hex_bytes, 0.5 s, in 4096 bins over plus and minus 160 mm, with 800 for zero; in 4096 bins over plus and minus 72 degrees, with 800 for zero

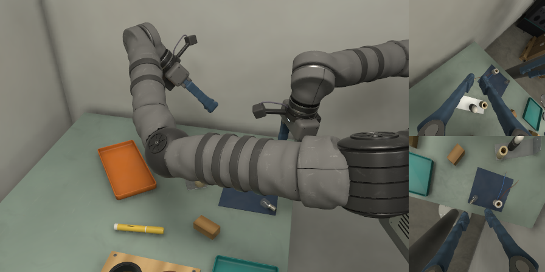R 185 593 696, -11 99 5, -22 -8 97, 40. L 9 543 900, 66 75 5, 32 -22 -92, 14. Camera 733, -1 59 81, 100 1 0

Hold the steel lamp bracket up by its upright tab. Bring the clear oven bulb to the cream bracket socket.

89E7E69A87E9824A4BAD643461C9E47BD6078A7E28
